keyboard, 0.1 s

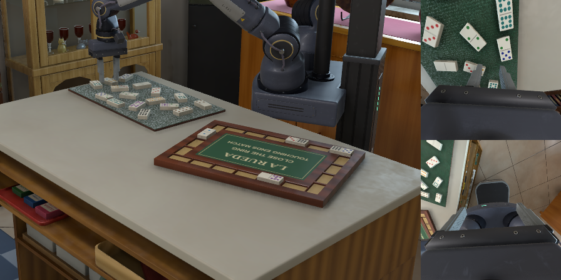R 64 397 2301, 0 100 0, 35 0 94, 110. L -302 648 2078, 1 100 0, -88 1 -47, 37. Base. Camera 713, 1 38 92, 100 -3 0

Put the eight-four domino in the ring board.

L> a12 f2 w16 e1
